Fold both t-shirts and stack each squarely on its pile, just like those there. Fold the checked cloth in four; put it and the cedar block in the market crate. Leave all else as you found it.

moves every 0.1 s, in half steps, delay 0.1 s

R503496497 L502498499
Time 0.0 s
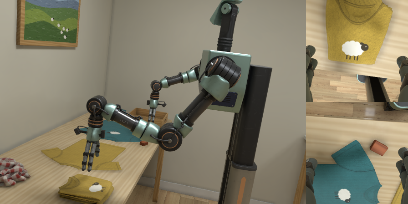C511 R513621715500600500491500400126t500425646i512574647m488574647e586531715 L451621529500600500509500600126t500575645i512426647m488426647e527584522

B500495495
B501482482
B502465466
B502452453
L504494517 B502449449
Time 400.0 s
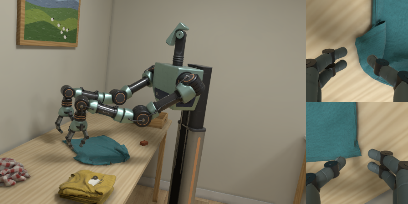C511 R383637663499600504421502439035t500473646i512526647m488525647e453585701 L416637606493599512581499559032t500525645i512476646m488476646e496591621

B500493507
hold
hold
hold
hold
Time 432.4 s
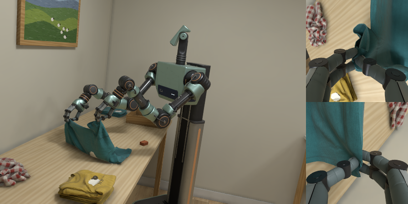C511 R388622660461574446451433444000t500495642i512509645m488508645e473601737 L440601611450584481559550563000t500505643i512493646m488494646e523600656

R477530472 L478534469492490494500t500492496m500507497
R479530471497498503500 L477536472492492496500t500490496i500509496m500508497
R479530474495498504500 L479536471492494496500t500492496m500507497
R479528474 L479536471492494496500
R480526475498500504500 L479532474493492498500t500490495m500509496
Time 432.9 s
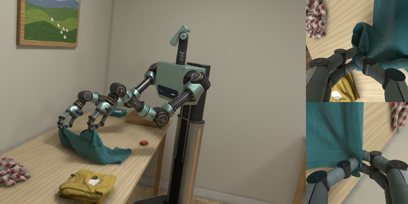C511 R381631652460573444454432444000t500495642i512509645m488508645e468595734 L434611603456585472557551564000t500505644i512493646m488494646e521598655

R485522479498500504500 L482528478493494498500
R489518483497498503500 L485522481493494498500t500492496m500507497
R493512488 L491516486
R495506494498500501500 L494510492497498500500
R500502497
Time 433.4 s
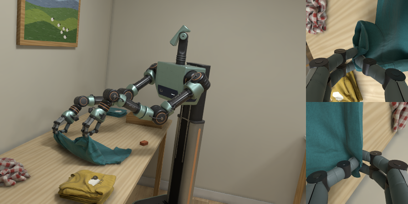C511 R377637647459571443456430444000t500495642i512509645m488508645e462586731 L429619597460585465555553565000t500505644i512493646m488494646e519595654

L500498500
hold
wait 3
L503498500
L502498499
hold
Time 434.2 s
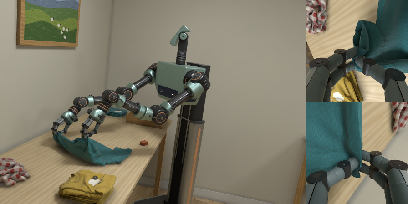C511 R376638646459571443456429445000t500495642i512509645m488508645e462585730 L429619597460584464555553564000t500505644i512493646m488494646e519595653

hold
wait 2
L500502497498500501500
L498508491495500504500
L495518484494502508500
L491524479490502510500
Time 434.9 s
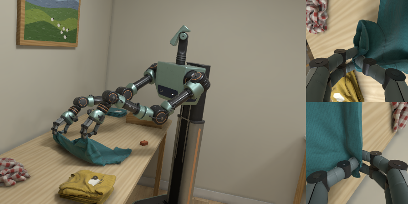C511 R376638646459571442456429445000t500495642i512509645m488508645e462585730 L428620595459584463555555564000t500505644i512493646m488494646e519595653

L490530475489504512500
L489532470487504513500
L488532469486504514500
L486534470487504516500t500490495m500508496
L487536472489504514500t500488494i500512495m500510495
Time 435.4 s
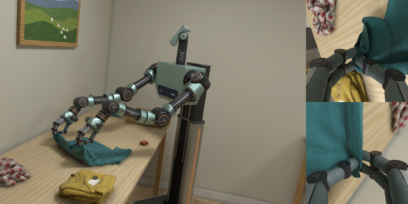C511 R376638646459571443456429445000t500495642i512509645m488508645e462585730 L424629587449574456550567555000t500505644i512493646m488494646e523599651

L487536472489506514500t500490495i500510495m500508496
L486534473487506516500t500492496i500509496m500507497
L486534470487506516500t500490495i500510495m500508496
L486534470487506516500t500488494i500512494m500510495
L486532470487506516500t500485492i500514493m500512494
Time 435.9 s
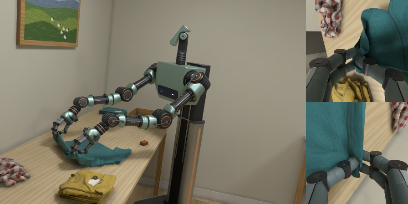C511 R376638646459571443456429445000t500495642i512509645m488508645e462585730 L419638579438562452542578545000t500505644i512493646m488494646e525598647

L487532474487506513500t500483491i500516492m500514493
L488526476489504512500t500481489i500518491m500516492
L492520484492504509500t500479487i500519490m500518491
L497512490495502507500
Ri500483492 Lt500484491i500515492m500514493
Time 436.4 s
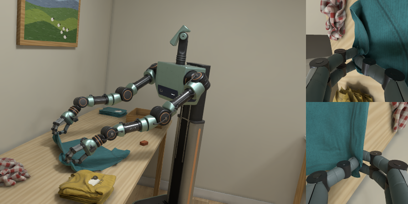C511 R376638646459571443456429445000t500495642i512509645m488508645e462585730 L416646573430551450536586537000t500504643i512493646m488494646e522593643

Lt500490495i500511495m500509496
Lt500492496i500509496m500507497
hold
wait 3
L507490505502500499500
L506484508503500497500
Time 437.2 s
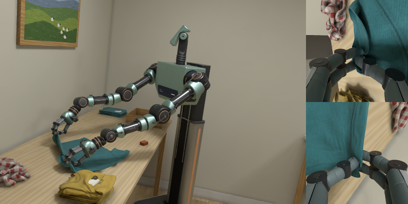C511 R376638646459571443456429445000t500495642i512509645m488508645e462585730 L415647573429550449535586536000t500505644i512493646m488494646e521591642

R503498503 L507478512505500496500
L508472516503498495500
R503500503 L510466522506496492500
R503500503500502503500 L513462526508496491500
R503502503 L515460531510496490500
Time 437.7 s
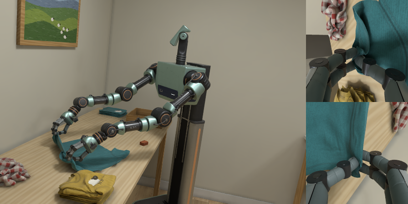C511 R376638646459571443456429445000t500495642i512509645m488508645e461584730 L417640576433556451539583541000t500505644i512493646m488494646e525597646

R504502502500502500500 L519466533511496488500
R503500503 L519466536512498490500t500490495i500510495m500508496
R504502505 L522470539514500489500t500492496i500509496m500507497
R504502505 L524476539514500489500t500489495i500511495m500509496
R504502505 L527476543514500489500t500487493i500513494m500511495
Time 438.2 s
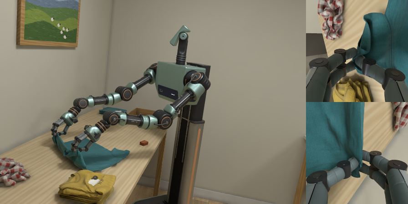C511 R376640646458571443455429445000t500495642i512509645m488508645e461584730 L421633584439566455545575549000t500505644i512493646m488494646e526601650

R505502506502500499500 L531480544515502490500t500488494i500512494
R506504508 L532484546514504491500t500487493i500513494
R505504506 L531488544515506493500t500485492i500515493m500513494
R505504506502500499500 L530492543515506493500t500482490i500517492m500515493
R506504508 L530500540513506494500t500480488i500519490m500517491
